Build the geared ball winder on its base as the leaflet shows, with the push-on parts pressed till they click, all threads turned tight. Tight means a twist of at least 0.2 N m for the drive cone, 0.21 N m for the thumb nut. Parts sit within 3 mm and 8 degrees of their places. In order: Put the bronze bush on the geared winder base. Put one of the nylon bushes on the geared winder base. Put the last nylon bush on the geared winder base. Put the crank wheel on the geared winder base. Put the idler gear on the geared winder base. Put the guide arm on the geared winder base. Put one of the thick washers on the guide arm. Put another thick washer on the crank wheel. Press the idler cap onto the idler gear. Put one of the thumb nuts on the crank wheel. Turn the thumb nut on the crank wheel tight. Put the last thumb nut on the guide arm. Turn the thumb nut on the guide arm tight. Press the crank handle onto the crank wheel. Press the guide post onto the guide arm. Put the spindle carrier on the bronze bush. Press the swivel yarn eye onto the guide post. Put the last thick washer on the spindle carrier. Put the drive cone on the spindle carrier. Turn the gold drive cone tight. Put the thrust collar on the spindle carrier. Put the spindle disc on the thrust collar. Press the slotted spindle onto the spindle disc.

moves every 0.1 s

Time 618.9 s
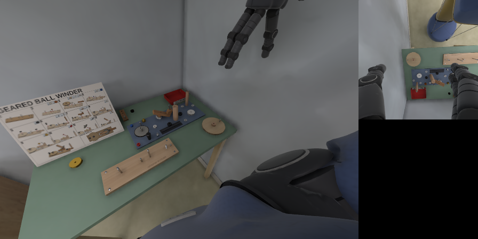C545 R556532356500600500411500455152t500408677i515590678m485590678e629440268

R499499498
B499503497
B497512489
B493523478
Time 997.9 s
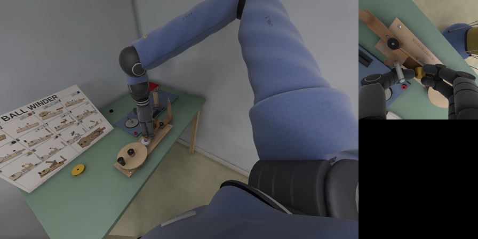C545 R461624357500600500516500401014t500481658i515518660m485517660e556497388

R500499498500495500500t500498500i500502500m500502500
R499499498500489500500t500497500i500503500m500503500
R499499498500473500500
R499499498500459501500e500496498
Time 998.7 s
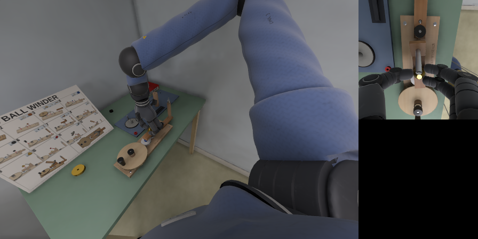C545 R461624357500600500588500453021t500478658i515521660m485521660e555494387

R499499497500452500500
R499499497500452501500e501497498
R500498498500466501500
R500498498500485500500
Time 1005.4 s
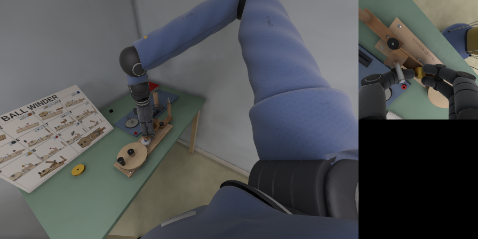C545 R461624357500600500516500401015t500481659i515518660m485518660e556497388

R499499498500481500500
R499499498501465500500e499497499
R499499498501455500500
R499499498500451501500e500495497
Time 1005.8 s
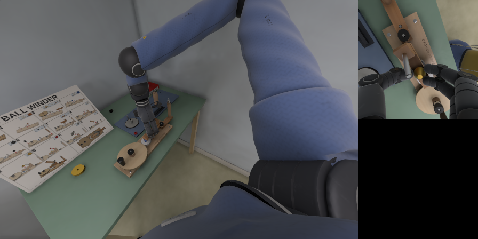C545 R461624357500600500558500419020t500478658i515521660m485521660e555495388

R499498498500451501500t500499500
R499498498500451501500
R500499497500451500500e499495498
R500499497500451500500
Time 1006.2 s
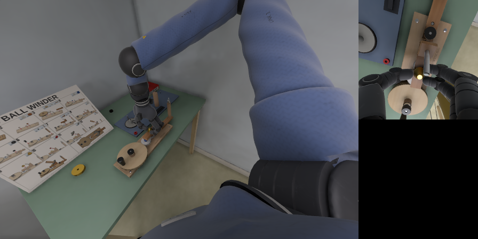C545 R460624357500600500598500478021t500478658i515521660m485521660e554493386

R499498497501457501500
R499499498500475501500
R500499499
hold
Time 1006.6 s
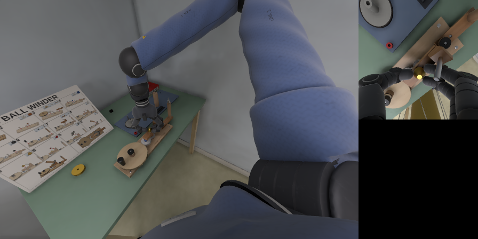C545 R460624356500600500598500519021t500478658i515521660m485521660e554492386

hold
Rt500505500i500496500m500496500
R499499498501502500500t500504499i500497499m500497499
R499499498501505500500t500503500i500498500m500497500e499499499
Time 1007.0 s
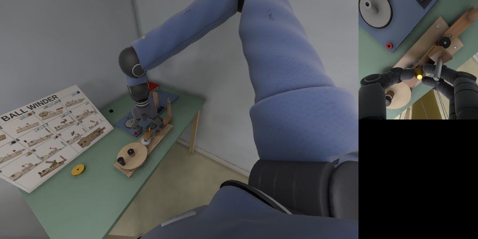C545 R460624356500600500599500516016t500480658i515519659m485519660e554492386

R500499499500510499500t500503498i500498499m500498499
R500498499500525499500t500508496i500494497m500493497
R500499500500540500500t500509495i500492497e503507503
R500499500500547500500t500509495i500493497m500493497
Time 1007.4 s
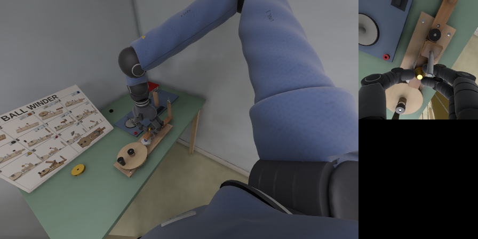C545 R460624357500600500596500474013t500482657i515517659m485517659e554492386

R500498500500548500500t500509495i500493497
R500498500500548499500t500511495i500491497m500492497e504508504
R500498500500549499500t500510495i500492497
R500498499500549499500t500509496m500493497e504506503
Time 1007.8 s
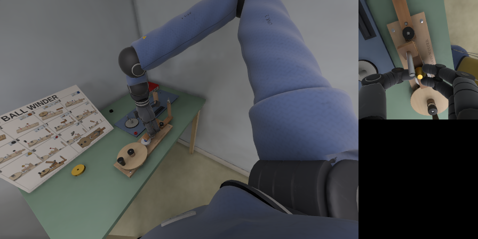C545 R461624357500600500555500417012t500482658i515517659m485516659e555495388

R501498499500548500500t500507496i500493497m500494497
R500499499500536500500t500506497i500495498m500495498
R500499499500517500500t500505498m500496498
Ri500496498
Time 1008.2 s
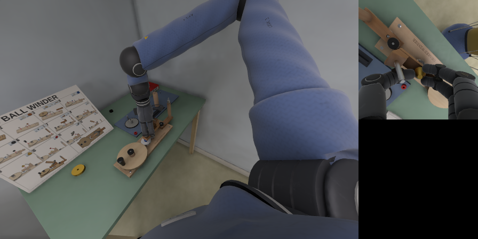C545 R461624357500600500517500401013t500482658i515518660m485517660e556498389

Rt500504498m500497498
hold
R499499498500499500500t500502499i500498499m500498499
Rt500499500i500499500m500499500
R499499498500496500500t500498500i500501500m500501500e500498499
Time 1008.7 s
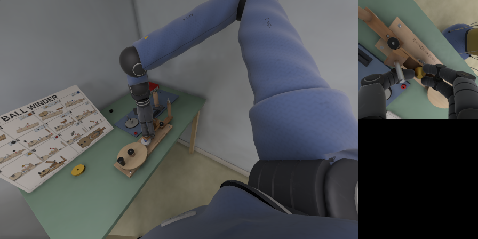C545 R461624357500600500518500402015t500481658i515518660m485517660e556498389

R499499499500493500500t500497500i500503500m500503500
R499499499500481500500
R499499498501466500500m500503500
R499499498501455500500i500501500e498495498
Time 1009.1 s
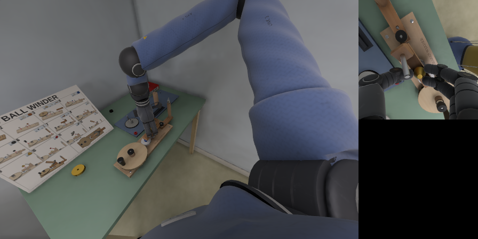C545 R460624357500600500552500415020t500478658i515521660m485520660e555496388

R499499498500452500500
R499498498500452501500e501495497
R500498498500452501500
R500498497500451501500t500499500
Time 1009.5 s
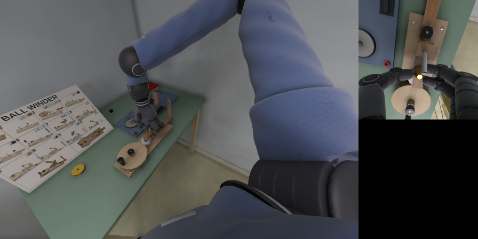C545 R461624357500600500595500470021t500478658i515521660m485521660e554493387

R500499497500451500500e499495498
R500499498501458500500
R499499498501476500500t500500501
R499499498500492500500
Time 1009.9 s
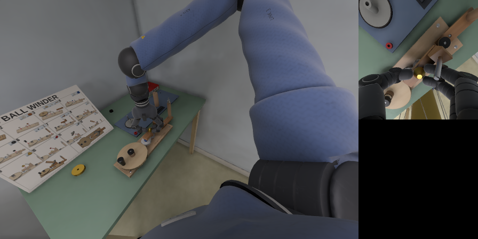C545 R461624356500600500598500518021t500477658i515521660m485521660e553491386

hold
hold
R500498499500501500500t500505500i500495500m500495500
R500498499500503500500t500504498i500497499m500497499
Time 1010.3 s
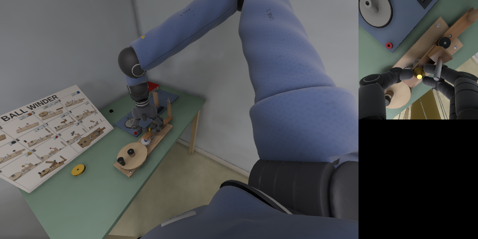C545 R461624356500600500598500518020t500478659i515521660m485520660e553491386

R499499499500505500500t500503500i500497500m500497500
R499499499500510500500t500503498i500498499m500498499
R500499499500525500500t500508495i500494497m500494497e503503501
R500499500500540500500t500512493i500490495m500490495
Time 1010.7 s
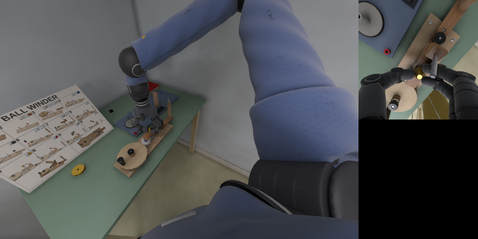C545 R460624356500600500600500499015t500481658i515517659m485518660e554492386

R500499500500547499500i500492496
R500498500500548499500t500511495i500492497e503508504
R500498500500548499500t500509496i500493497m500492497
R500498499500548500500t500508496m500493497e504506502
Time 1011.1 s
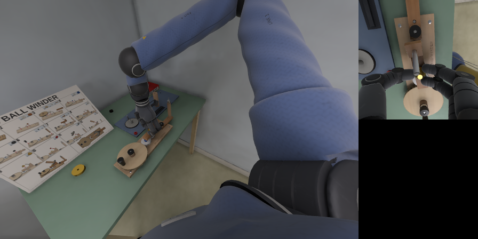C545 R461624357500600500570500428012t500482658i515517659m485517659e555495387

R501498499500548500500t500507497i500494498
R501498499500548499500t500506497i500495498m500494498
R500498499500536499500t500505498m500495498e502506502
R500499499500517499500i500496498m500496498
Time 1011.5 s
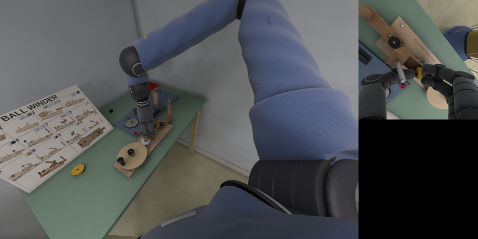C545 R461624357500600500521500402013t500482658i515517660m485517660e556497388

Rt500504498
Rt500503499i500497499m500497499
Rt500502499i500498499m500498499
Rt500501500i500499500m500499500
R499499499500499500500t500501500i500500499m500499500
R499499498500496500500t500499500i500501500m500501500
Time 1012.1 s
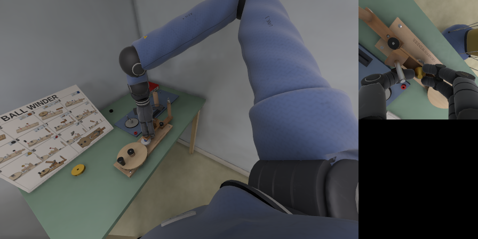C545 R461624357500600500518500402014t500481659i515518660m485518660e556497388

R499499498501493500500t500497500i500503500m500503500
R499499498501482500500
R499499498500466501500m500503500e501498499
R499499498500455501500
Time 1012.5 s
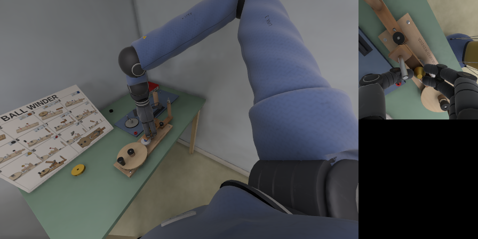C545 R461624357500600500545500411020t500478659i515521660m485520660e555496388

R499498498500452500500t500499500
R499498498500452500500e499496498
R499498498500452501500
R500499498500452501500e501494497
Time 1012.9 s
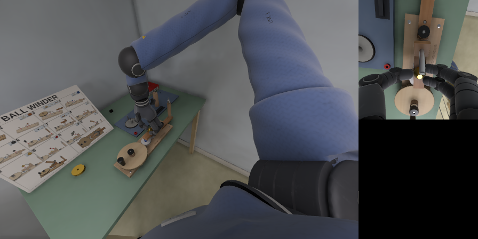C545 R460624357500600500592500462021t500478659i515521660m485521660e554494387

R500499498501452501500
R500499497501458500500
R500499497500476500500
R499499499500492500500
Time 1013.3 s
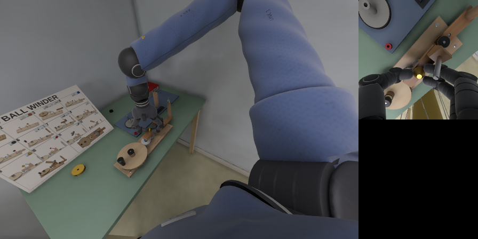C545 R461624356500600500599500517021t500478659i515521660m485521660e553492386

hold
hold
R500498498500502500500t500505500i500495500m500495500
R500498498500503500500
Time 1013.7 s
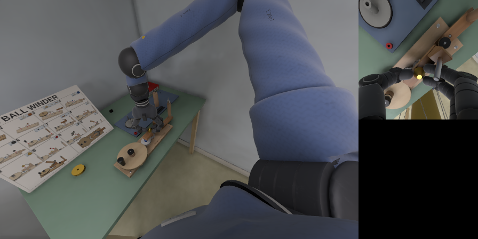C545 R461624356500600500599500517020t500478659i515520660m485521660e554492386

R499499498500505500500t500505500i500495500m500495500
R499499499500510500500t500499500i500500499m500495500e501501500
R500499499500524500500t500504497i500495498m500496498
R500499500500539500500t500510493i500490495m500491495e503506502
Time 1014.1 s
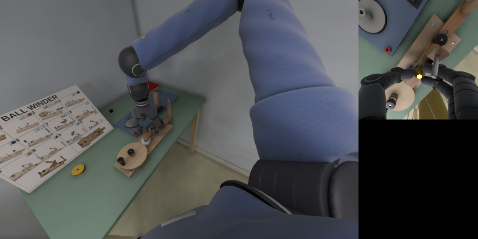C545 R461624356500600500600500499015t500480659i515518660m485517661e554492386

R499500500500547499500t500515491i500488494m500489493
R499499500500549499500t500515491i500488493m500488493
R500499500500549499500t500514492i500489494e505508504
R500498500500548500500
